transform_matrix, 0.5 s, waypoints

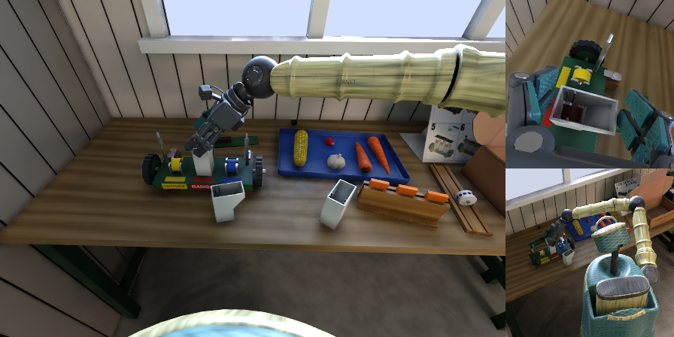R 535 356 155, -26 67 -69, 94 35 0, 89. Base. Camera 128 32 496, 69 28 -67, 38 -93 0
matrix: -0.244 0.936 -0.255 0.535 0.650 0.353 0.673 0.356 0.720 -0.002 -0.694 0.155; gripper: 0.089
base: 0.000 0.000 0.000

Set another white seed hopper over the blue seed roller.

matrix: -0.211 0.953 -0.217 0.546 0.668 0.302 0.680 0.303 0.714 -0.001 -0.700 0.210; gripper: 0.107
